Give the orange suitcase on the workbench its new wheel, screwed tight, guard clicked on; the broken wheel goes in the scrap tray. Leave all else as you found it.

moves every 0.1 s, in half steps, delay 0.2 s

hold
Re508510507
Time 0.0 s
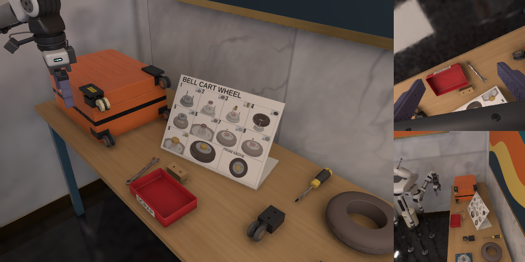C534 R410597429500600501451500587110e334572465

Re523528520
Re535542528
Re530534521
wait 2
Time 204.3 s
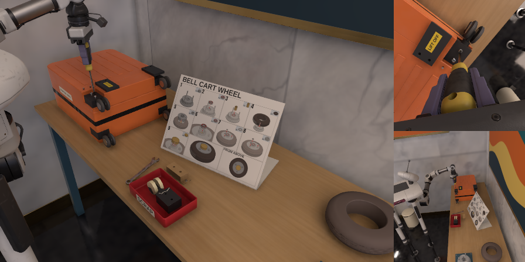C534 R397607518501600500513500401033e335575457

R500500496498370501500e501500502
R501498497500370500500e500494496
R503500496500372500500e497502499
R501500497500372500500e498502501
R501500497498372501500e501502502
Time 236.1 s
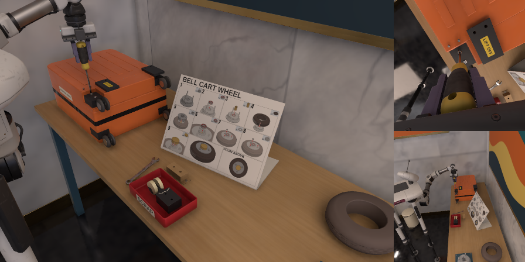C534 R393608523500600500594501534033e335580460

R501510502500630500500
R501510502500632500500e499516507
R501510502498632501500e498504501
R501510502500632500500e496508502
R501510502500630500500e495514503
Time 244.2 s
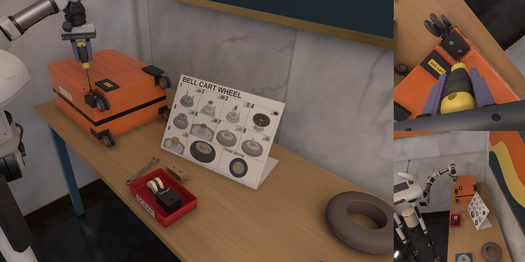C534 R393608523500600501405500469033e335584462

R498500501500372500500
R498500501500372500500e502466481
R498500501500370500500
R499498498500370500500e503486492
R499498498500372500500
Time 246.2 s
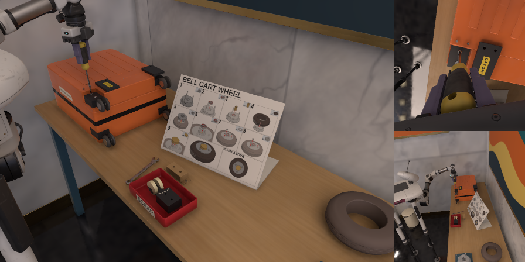C534 R393608523500600500540500592033e335576457

R498510501498630501500
R498510501500630500500e496524511
R498510501500632500500
R501510502498632501500
R501512502498632501500
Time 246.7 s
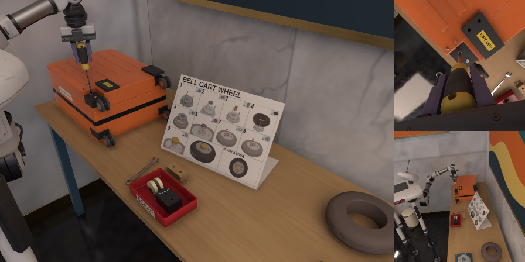C534 R393609523500600500599500512033e335581460

R501512502498632501500e499516507
R499512503500630500500e496504500
R499512503500630500500e496508502
R501512502500630500500e498510505
R501512502498632501500e497502499
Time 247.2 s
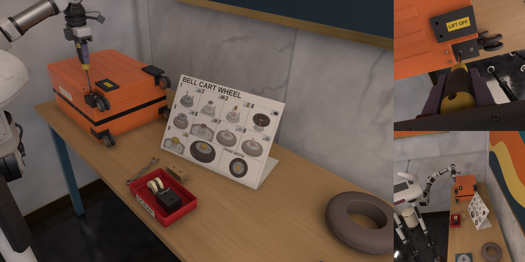C534 R393609523499600501555501416033e335584462

R501512502500632500500e496506502
R501512502500632500500e496506502
R501512502500632500500e496504500
R501512502498630501500e496508502
R501512502500630500500e496506500
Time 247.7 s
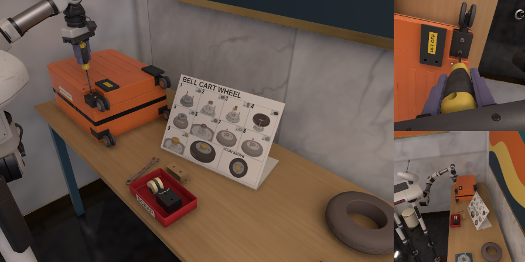C534 R393609523500600502449501414033e335585462

R501512502498632501500e497502499
R500512500499632498500e497510504
R502512499499632498500
R502512499498624501500
R503512501498582501500
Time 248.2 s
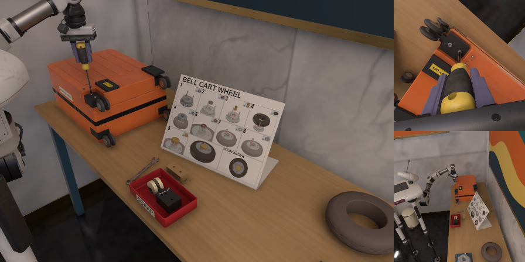C534 R393609523501600501400501507033e334585462

R501512502497536499500
hold
hold
hold
R502502499
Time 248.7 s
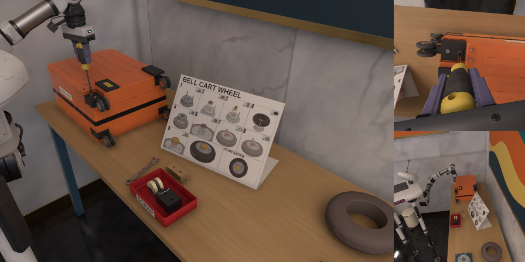C534 R393609523501600501414500552033e335588464

R502492499497494499500
R502490499497454499500
R502492499500408500500
R500498500500378500500
R499500503500372500500
R499498503500370500500
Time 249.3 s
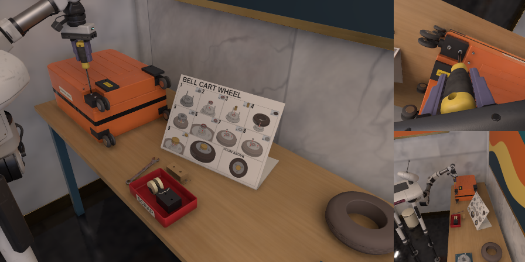C534 R393608523500600500401500513033e335586463

R498498501500370500500
R498500501500370500500
R500500500500372500500
R500498500500372500500e505466482
R500498500500370500500
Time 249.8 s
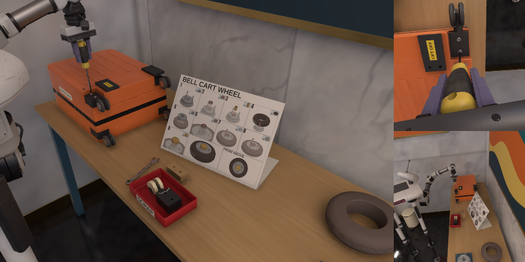C534 R393608523500600501445501417033e335580460

R498500501500370500500e504486494
R498500501500372500500
R498500501500372500500e500506504
R499498498500370500500
R499500498500370500500e500506504
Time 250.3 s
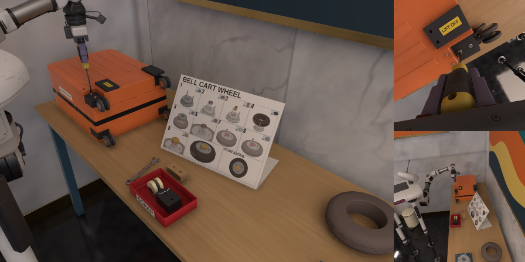C534 R393608523499600500550501413033e336575457

R499500498500370500500
R499500498500372500500e501502502
R499500498500372500500e498502501
R502500499499370498500e499504503
R502500499500370500500e498502501
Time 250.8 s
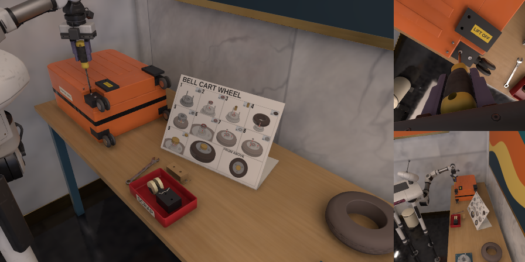C534 R393607523499600500600501506033e336574457

R500500500498370501500e501502502
R502502499498380501500e499506503
R500510500500420500500
R500516500500474500500
R497514499500542500500
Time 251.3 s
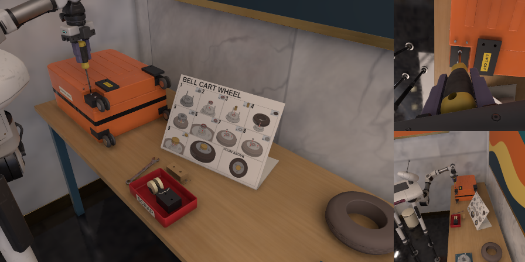C534 R393608523500600499542501591033e336575458

R500512500498596501500
R498510501498624501500
R498510501498630501500e500522513
R498510501497630499500
R499510503498632501500
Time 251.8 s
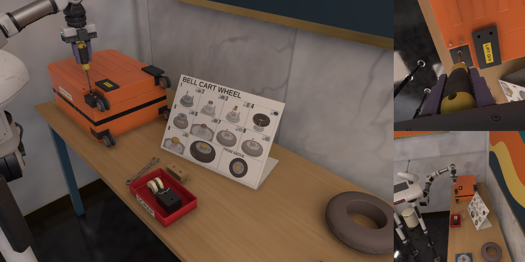C534 R393609523500600500584500554033e335579459

R499510503498632501500
R499510503500632500500
R499510503500632500500e496518506
R501510502500630500500e498504501
R501510502500630500500e496508502
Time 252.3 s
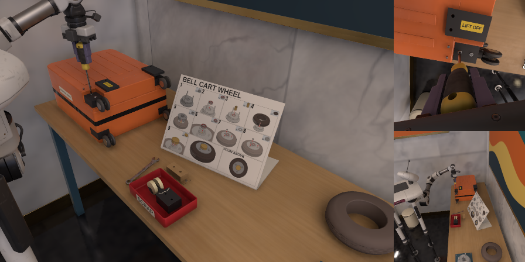C534 R393609523499600500585501448033e335584462

R501510502500632500500e497510504
R501510502500632500500e496504500
R501510502500632500500e496506500
R501510502500630500500e496506500
R501510502500632500500e497502499
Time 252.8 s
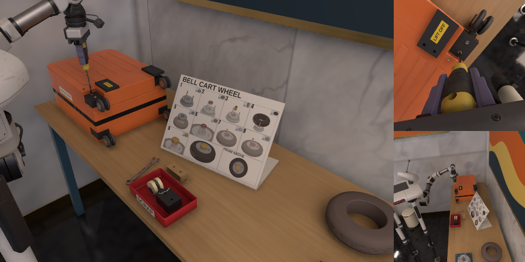C534 R393609523499600501492501400033e335585462

R501510502500632500500e496508502
R501510502500632500500e496504500
R501510502500630500500e497500499
R503510501499630498500e496508502
R502510499499632498500
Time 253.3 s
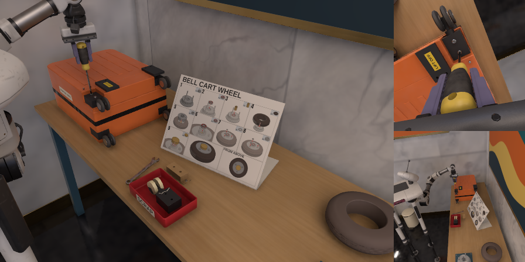C534 R393609523500600501407501463033e334585462

R502510499498624501500
R502510499499582498500
R500510500497536499500
hold
hold
